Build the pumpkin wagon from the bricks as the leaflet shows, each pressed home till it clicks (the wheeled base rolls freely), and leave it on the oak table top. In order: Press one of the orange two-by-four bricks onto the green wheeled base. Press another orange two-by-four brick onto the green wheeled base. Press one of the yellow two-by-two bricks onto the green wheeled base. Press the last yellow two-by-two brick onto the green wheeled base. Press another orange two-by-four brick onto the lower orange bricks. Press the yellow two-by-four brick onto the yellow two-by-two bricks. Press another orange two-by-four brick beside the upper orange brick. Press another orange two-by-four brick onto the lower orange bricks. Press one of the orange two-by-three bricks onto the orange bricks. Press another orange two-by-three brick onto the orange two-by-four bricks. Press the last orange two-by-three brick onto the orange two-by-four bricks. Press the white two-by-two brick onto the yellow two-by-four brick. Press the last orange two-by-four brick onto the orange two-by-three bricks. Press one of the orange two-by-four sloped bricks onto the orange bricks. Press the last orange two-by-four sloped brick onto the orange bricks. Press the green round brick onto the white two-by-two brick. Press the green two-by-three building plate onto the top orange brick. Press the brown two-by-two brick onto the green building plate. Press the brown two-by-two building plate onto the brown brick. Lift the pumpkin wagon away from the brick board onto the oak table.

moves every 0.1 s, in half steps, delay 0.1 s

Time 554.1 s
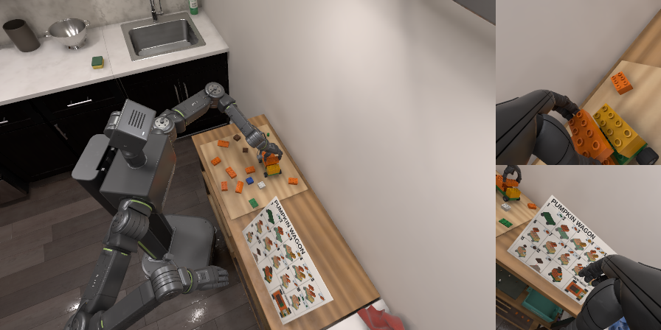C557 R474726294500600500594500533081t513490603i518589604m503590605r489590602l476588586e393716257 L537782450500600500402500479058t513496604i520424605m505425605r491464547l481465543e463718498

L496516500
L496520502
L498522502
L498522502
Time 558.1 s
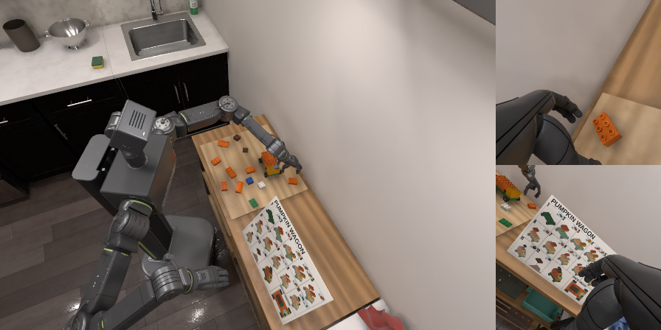C557 R474726294500600500594500533081t513490603i518589604m503590605r489590602l476588586e393717257 L563789432499600499400499505060t513497604i519424605m505424605r492466555l482467550e482723475

L522528486
hold
hold
hold
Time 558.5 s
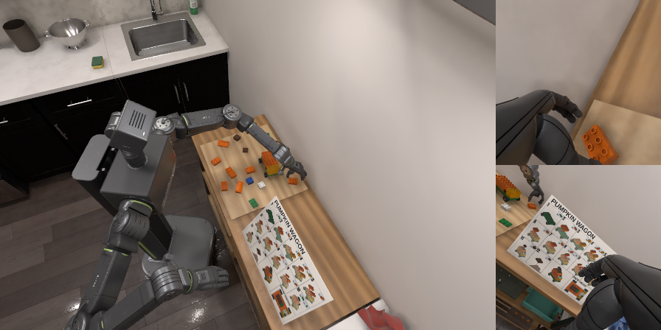C557 R474726294500600500594500533081t513490603i518589604m503590605r489590602l476588586e393717257 L567794430499600500400499509060t513497604i519424605m505424605r492466555l482467550e484726470

hold
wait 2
L496500504
hold
hold
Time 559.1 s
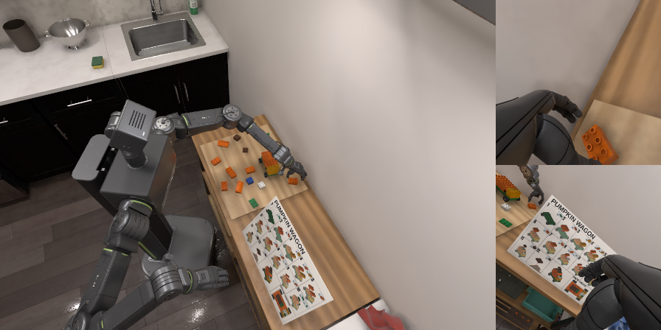C557 R474726294500600500594500533081t513490603i518589604m503590605r489590602l476588586e393717257 L567794430500600500400500508060t513497604i519424605m505424605r492466555l482467550e484726471

hold
hold
L496510500
L494520500
L494530500
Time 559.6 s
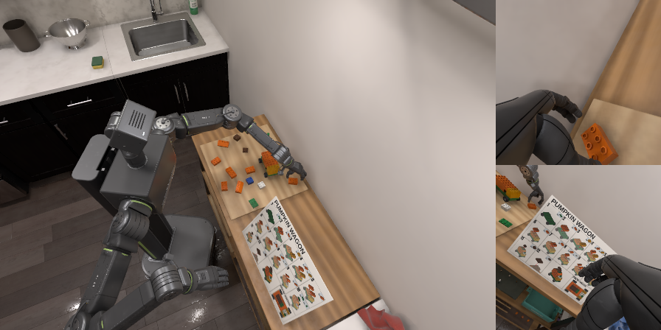C557 R474726294500600500594500533081t513490603i518589604m503590605r489590602l476588586e393717257 L567795430500600500400500508060t513497604i519424605m505424605r492466555l482467550e484726471

L494534502t500496500i500503500m500503500
L496532502t500494500i500505500m500505500
L496524502t500494500i501505500
Lt500495500i501505500m500505500
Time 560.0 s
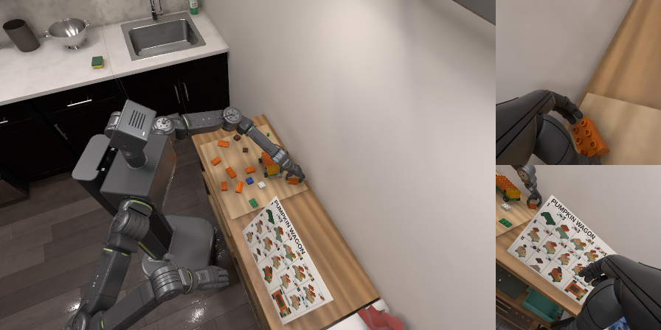C557 R474726294500600500594500533081t513490603i518589604m503590605r489590602l476588586e393717257 L567801430500600500400500508051t513492604i520429605m505428605r492466555l482467550e484729469

Lt500495500i500505500m500505500
L498500502t500495500i500505500m500505500
Lt500501500i500505500m500505500
Lt500494500i500503500m500502500
Lt501485498i499505499m500505499r500500498l500500498
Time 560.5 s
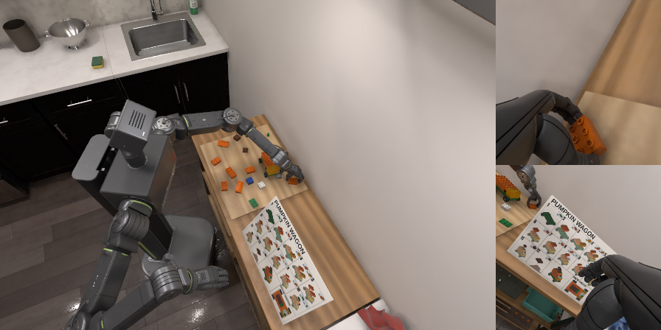C557 R474726294500600500594500533081t513490603i518589604m503590605r489590602l476588586e393717257 L567801430500600500400500508045t513491604i520433605m505433605r492466555l482467550e484730469

Lt501477496i499507499m500506498l501500498
Lt501479496i499508499m500507498r500500497
L498490500t501479496i499511499m499510498l501499498
L498476500m499511498r500500498
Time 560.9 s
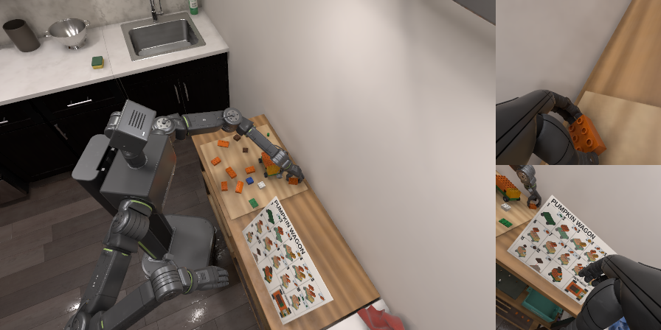C557 R474726294500600500594500533081t513490603i518589604m503590605r489590602l476588586e393717257 L567801430500600500400500508043t513487604i520432605m506432605r492466553l482467548e484730469

L494454504500504500500r500500498l500500498
L488432512500510500500r500500498l500500498
L480422522500522500500e483456546
L471424535500534500500m500510498r500500498l500500498e475456557
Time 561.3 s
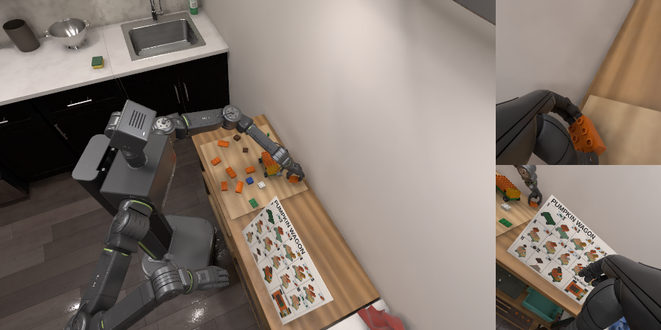C557 R474726294500600500594500533081t513490603i518589604m503590605r489590602l476588586e393717257 L566794431500600500401500512042t513488604i520433605m505433605r492466551l482467546e482725474

L463434543500542500500
L459442547500546500500
L459456547500546500500r500499498l500499499
L459472547500548502500
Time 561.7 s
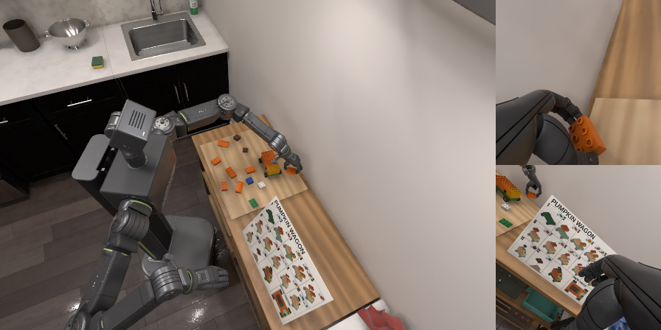C557 R474726294500600500594500533081t513490603i518589604m503590605r489590602l476588586e393717257 L560783438500600501406500535042t513488604i520433605m505433605r492466549l482467544e475719485

L459484547498548502500
L459492547498548502500
L457496547498548500500
L457498547500548500500
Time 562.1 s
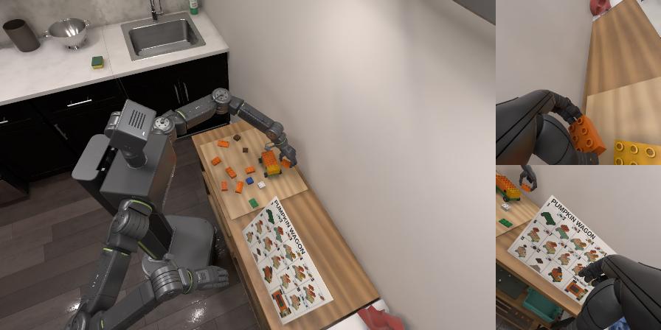C557 R474726294500600500594500533081t513490603i518589604m503590605r489590602l476588586e393717257 L553780445500600501419499559042t513488604i520433605m505433605r492465548l482466543e469720492

L457498547500548500500
L459496547500546502500
L459496547500546502500
L459496547498548502500
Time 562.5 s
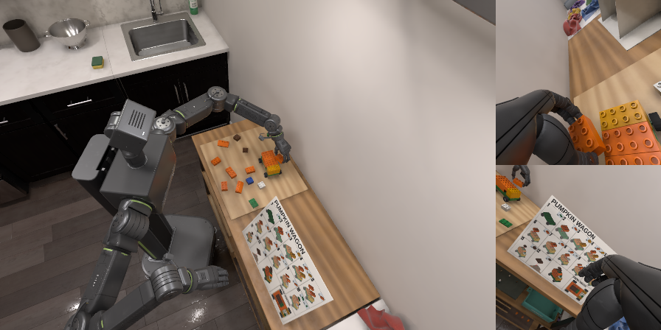C557 R474726294500600500594500533081t513490603i518589604m503590605r489590602l476588586e393717257 L547779453500600501438499579042t513488604i520433605m505433605r492465548l482466543e465722496

L459498545498548500500
L461498543498544500500e490500508
L467502537500538500500
L475510529500528502500
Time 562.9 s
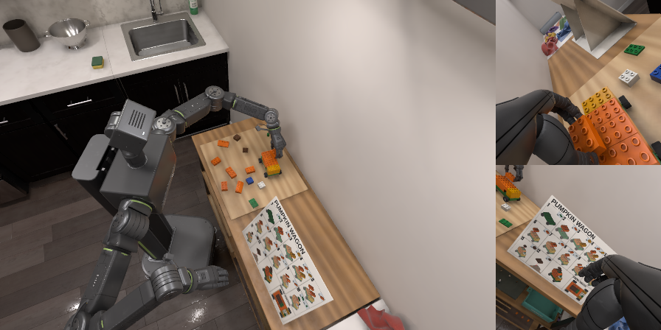C557 R474726294500600500594500533081t513490603i518589604m503590605r489590602l476588586e393717257 L540779461500600500462500592042t513488604i520433605m505433605r492465548l482466543e462723498

L482512518500518502500
hold
L496504504500504500500
hold
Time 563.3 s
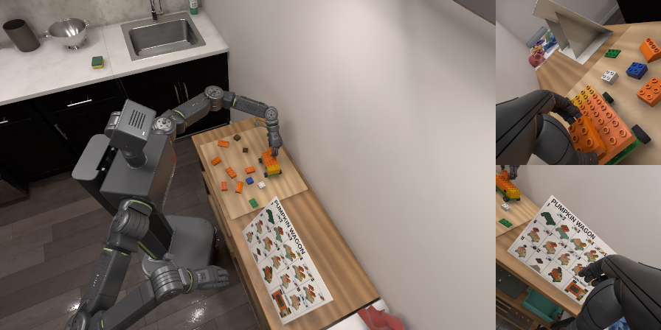C557 R474726294500600500594500533081t513490603i518589604m503590605r489590602l476588586e393717257 L538781464500600500471500596042t513488604i520433605m505433605r492465548l482466543e462723498

hold
hold
L498502500
L496508498500500502500
L496512498
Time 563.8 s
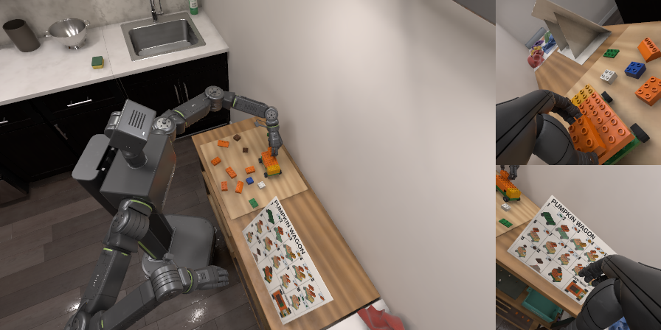C557 R474726294500600500594500533081t513490603i518589604m503590605r489590602l476588586e393717257 L538782464500600500472500596042t513488604i520433605m505433605r492465548l482466543e462724498

L498512500
L498508500
hold
hold
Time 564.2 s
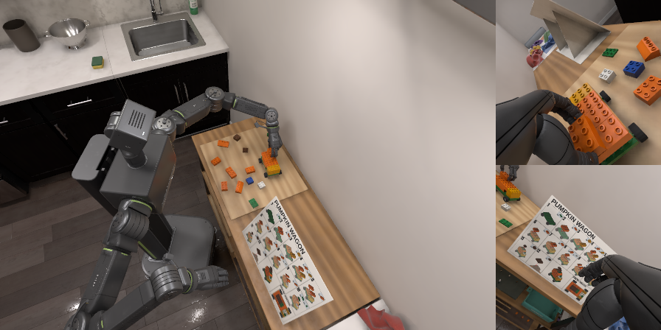C557 R474726294500600500594500533081t513490603i518589604m503590605r489590602l476588586e393717257 L537783464499600500472500596042t512488604i520433605m505433605r492465548l482466543e463724497

hold
hold
L498498502
L498494502
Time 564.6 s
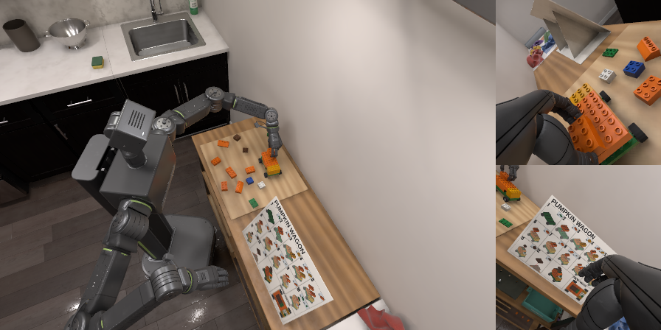C557 R474726294500600500594500533081t513490603i518589604m503590605r489590602l476588586e393717257 L537783464499600500472500596042t512488604i520433605m505433605r492465548l482466543e463724497

L498494500502500500500
L498496498
L498502498502498500500
L498506500
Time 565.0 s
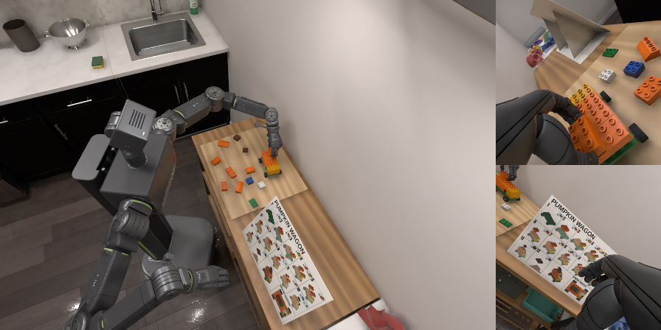C557 R474726294500600500594500533081t513490603i518589604m503590605r489590602l476588586e393717257 L537783464499600501472499596042t512488604i520433605m505433605r492465548l482466543e463724497

L498508500
hold
hold
hold
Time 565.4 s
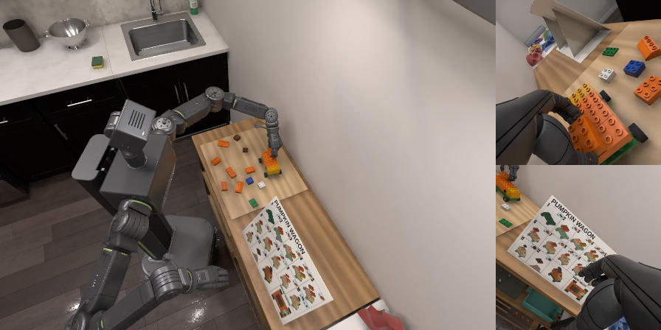C557 R474726294500600500594500533081t513490603i518589604m503590605r489590602l476588586e393717257 L537783463499600501471499596042t512488604i520433605m505433605r492465548l482466543e463724497

hold
Lt503476495i499513498m500512497r500499499l500499499
L498508502t504465489i499519496m500518495
L498514502t504463488i499520496
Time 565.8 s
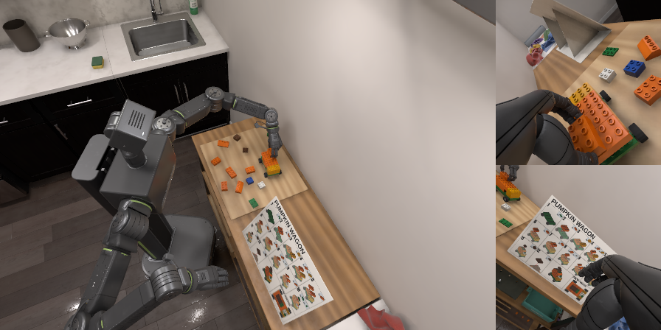C557 R474726294500600500594500533081t513490603i518589604m503590605r489590602l476588586e393717257 L537783463499600501471499596042t512488604i520433605m505433605r492465547l482465543e463724497

L498520502t504462487m499519494r500499500
L498526504i498520496
L498530504
L498526504
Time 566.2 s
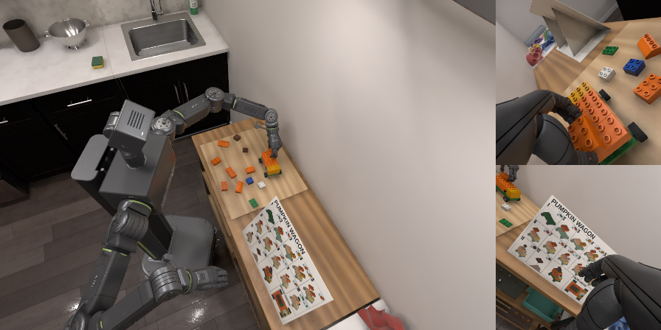C557 R473726294500600500594500533081t513490603i518589604m503590605r489590602l476588586e393717257 L537784463499600501471499596041t512487604i520434605m505433604r492464547l482465543e463725497

L498524504500502502500
hold
hold
L498524504500500502500
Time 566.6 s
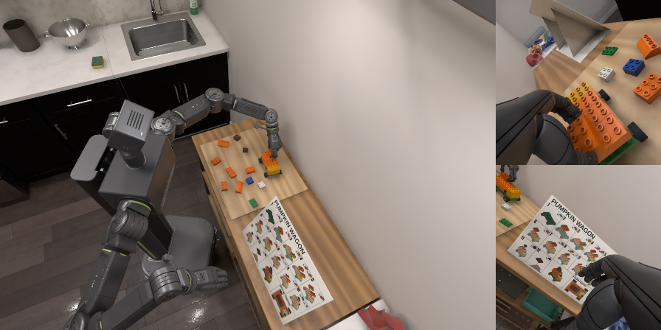C557 R473726294500600500594500533081t513490603i518589604m503590605r489590602l476588586e393717257 L537784463499600500472500596041t512487604i520434605m505434604r492464547l482465543e463725497

hold
L498518504t502480496i499510499m500510498
L498506502502500500500t501500500i500500501m500501500
L498500502t500501500i500499500m500499500
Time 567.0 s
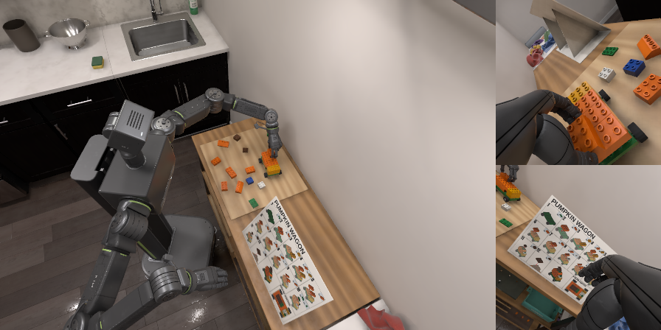C557 R473726294500600500594500533081t513490603i518589604m503590605r489590602l476588586e393717257 L537784463499600500472500596043t512489604i520434605m505433604r492464547l482465543e463725497

L498498502t500501500i500498500m500498500
Lt500501500i500497500m500498500
L498498500t500501500i500497500m500497500
L498490500t500508500i500492500m500493501r500500501l500501502
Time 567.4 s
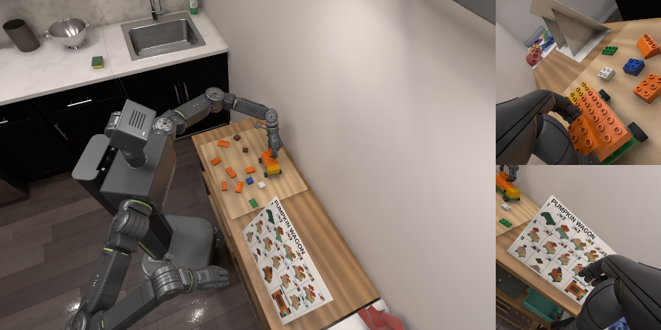C557 R474726294500600500594500533081t513490603i518589604m503590605r489590602l476588586e393717257 L537784464499600500472499596048t512491604i520431605m505431604r492464547l482465543e463725497

L498476500i500490500m500492501r500503503l500501503
L488462492t500505500i500494500m500495501r500502505l501502505
L470452481500502500500i500499500m500499500r500501503l500501503
L443460463500504500500i500502500r500500502e465476529
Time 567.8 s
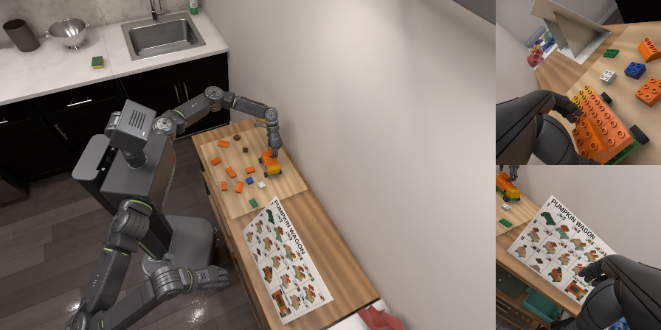C557 R474726294500600500594500533081t513490603i518589604m503590605r489590602l476588586e393717257 L536779462499600501472499596061t512497604i520423605m505424605r492466551l482467547e461723499

L417482446500506500500r500500502l500500501e451480535
L399502432498508500500e447484535
L391516426498508500500l501500501
L388522424498508500500r500500502l501501502
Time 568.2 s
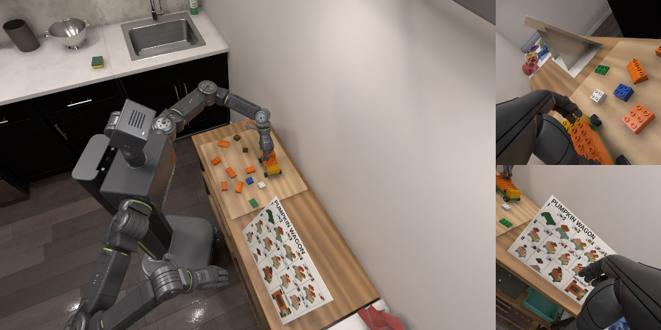C557 R474726294500600500594500533081t513490603i518589604m503590605r489590602l476588586e393717257 L521778452500600501475499597060t512497604i520424605m505424605r492466553l482467548e452720505

L388528424498508502500
L388530424498510502500
L390534424498510502500r500500501l500500501
L391536426498510500500
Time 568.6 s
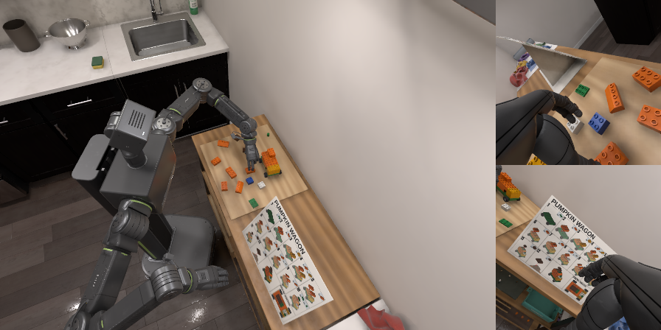C557 R474726294500600500594500533081t513490603i518589604m503590605r489590602l476588586e393717257 L503783440500600501480499598060t512497604i520424605m505424605r492466555l482468550e446720508

L391540426498508500500
L393540428498508500500
L399540432498508502500
L413534442
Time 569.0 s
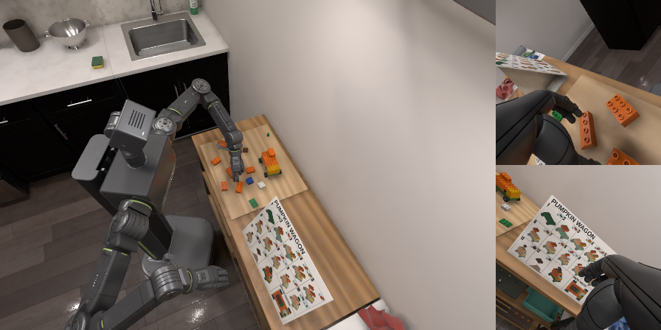C557 R474726294500600500594500533081t513490603i518589604m503590605r489590602l476588586e393717257 L485790428500600501485499599060t512497604i520424605m505424605r492466555l482467550e444722508

L431528453498504502500
L453518469498504500500
hold
hold
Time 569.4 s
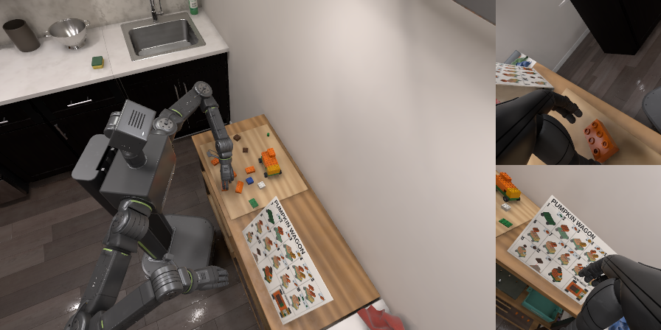C557 R474726294500600500594500533081t513490603i518589604m503590605r489590602l476588586e393717257 L476794421500600500487500599060t512497604i520424605m505424605r492466555l482467550e445725508

L496500500500500500500
hold
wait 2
L498510500
L498522500
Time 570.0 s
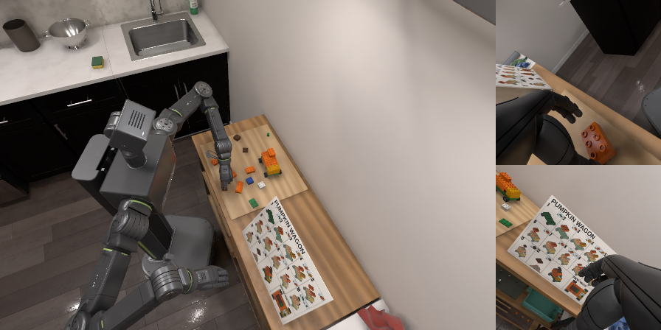C557 R474726294500600500594500533081t513490603i518589604m503590605r489590602l476588586e393717257 L476794421500600500487500599060t512497604i520424605m505424605r492466555l482467550e445725507

L498532500
L498536500t500497500i500503500m500503500
L498530500t500495500i500505500m500505500
L498524500t500495500i500505500
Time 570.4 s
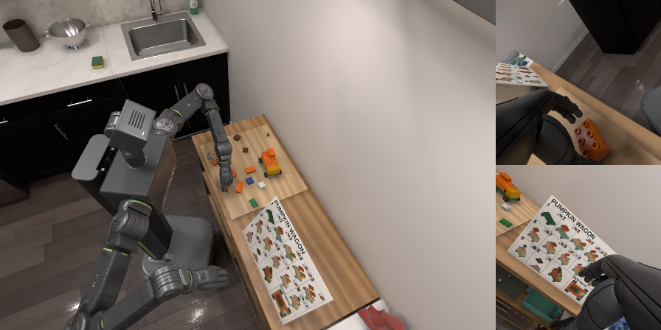C557 R474726294500600500594500533081t513490603i518589604m503590605r489590602l476588586e393717257 L476800421500600500487500599056t512495604i520427605m505427605r492466555l482467550e447728506

Lt500495500i500505500m500505500
Lt500495500i500505500m500505500
Lt500495500i500505500m500505500
Lt500495500i500505500m500505500
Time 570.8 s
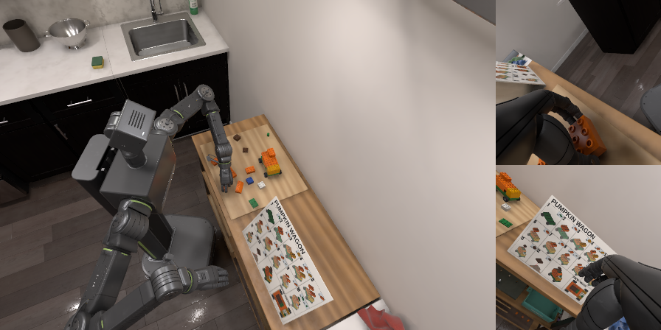C557 R474726294500600500594500533081t513490603i518589604m503590605r489590602l476588586e393717257 L476801421500600500487500599045t512490604i520433605m505432605r492466555l482467550e447728506

Lt500499500i500501500m500501500
Lt501491499i500503499m500503499r500500499l500500499
Lt501483498i499506499m500506498r500500497l500500498
Lt502479497i499509499m500509498
L498492502m500509498l501500498
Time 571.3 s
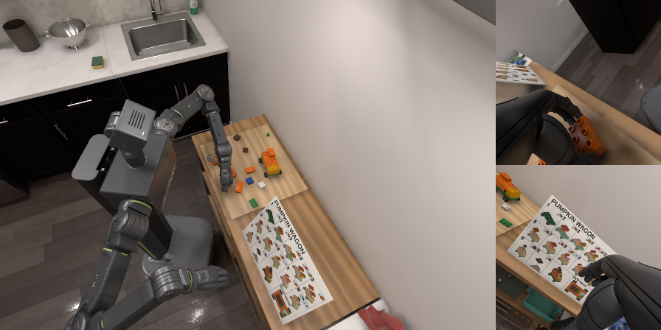C557 R474726294500600500594500533081t513490603i518589604m503590605r489590602l476588586e393717257 L476801421500600500487500599043t513489604i520433605m505433605r492466553l482467548e447728506

L498478502t501480497i499511499m500511498r500500498l501499498
L504460504r500500498e494480506
L512442510t501480496r500500498l500500498e490470510
L533434525500498500500r500500498l500500498
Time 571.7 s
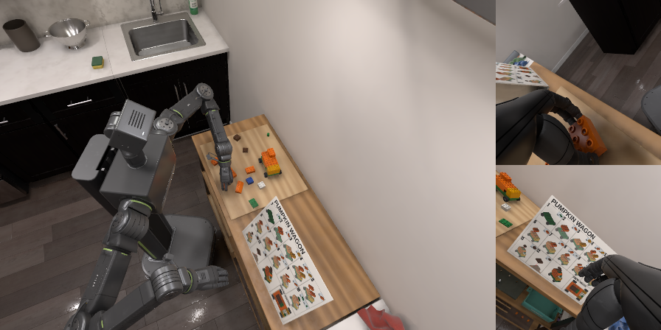C557 R474726294500600500594500533081t513490603i518589604m503590605r489590602l476588586e393716257 L476796421500600500487500599042t513489605i520434605m505434605r492466551l483467546e446725507

L557436545500494500500
L579442560500492500500r500500498l500500498
L589450570500492500500
L596456574500492500500
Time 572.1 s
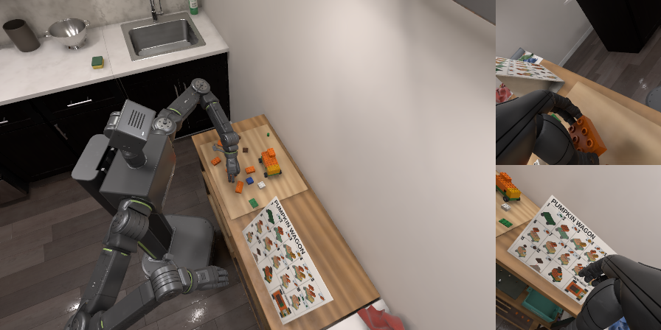C557 R474726294500600500594500533081t513490603i518589604m503590605r489590602l476588586e393717257 L488786430500600500483500599042t513489604i520434605m505434605r492466549l482467544e443721509

L596460574500492500500r499499499l500499499
L598464574500492500500
L597466574500492500500
L598470576502492498500
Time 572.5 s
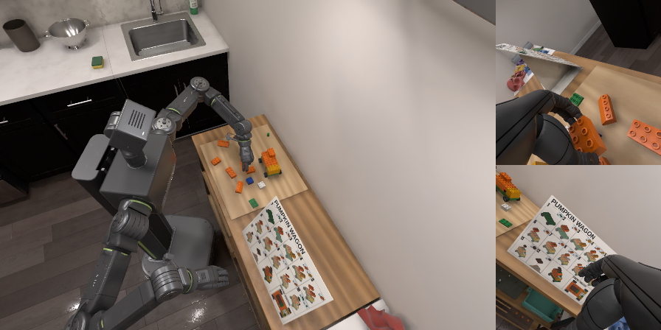C557 R474726294500600500594500533081t513490603i518589604m503590605r489590602l476588586e393717257 L505779443499600500479500598042t513489604i520434605m505434605r491466548l482466543e445719509

L598474576502492498500r500499499l500499499
L596478574502492498500
L591484570502492500500e546496477
L577492560502492500500
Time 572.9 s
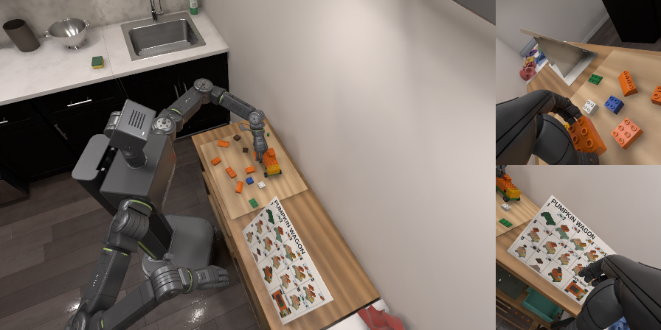C557 R474726294500600500594500533081t513490603i518589604m503590605r489590602l476588586e393717257 L522775455499600500475500597042t513489604i520434605m505434605r492465547l482465542e451720506

L557504545
L535510527502496498500
hold
hold
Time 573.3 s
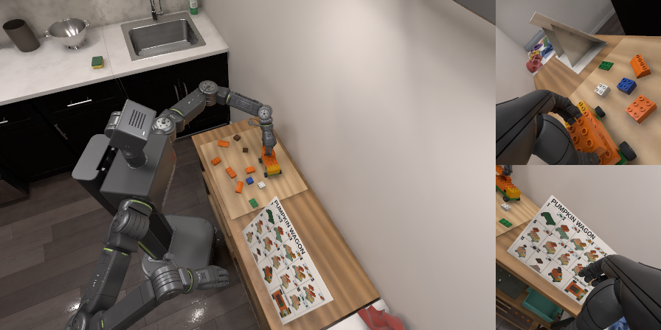C557 R474726294500600500594500533081t513490603i518589604m503590605r489590602l476588586e393717257 L530776461500600500472500596042t513489604i520434605m505434605r492465547l482465542e456720503

hold
hold
hold
L498504500
L496508498500502500500
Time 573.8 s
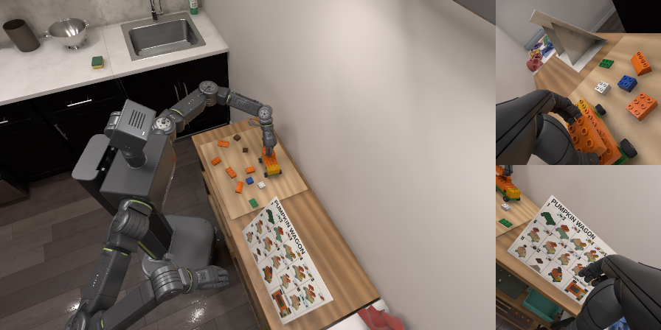C557 R474726294500600500594500533081t513490603i518589604m503590605r489590602l476588586e393717257 L530777461500600501472499596042t513489604i520434605m505434605r492465547l482465542e456720503

L496516498
L496520500
L498524500
L500524502
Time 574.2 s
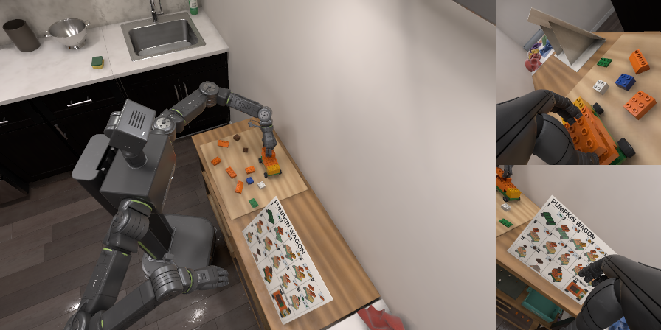C557 R474726294500600500594500533081t513490603i518589604m503590605r489590602l476588586e393717257 L530780461500600501473499596042t513489604i520434605m505434605r492465547l482465542e456721502

L500522500
L500518500
hold
hold
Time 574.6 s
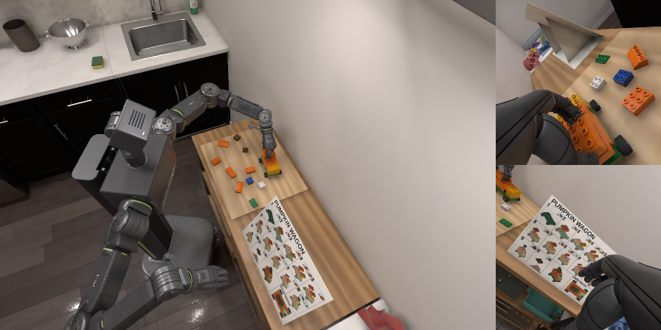C557 R474726294500600500594500533081t513490603i518589604m503590605r489590602l476588586e393717257 L530783461500600501473499596042t513489604i520434605m505434605r492465547l482465542e457722502

hold
hold
Lt500480496r500499500
L498504502t501470492i499515497m500515495l500500501
L498508502t502464488i499519496m499518494
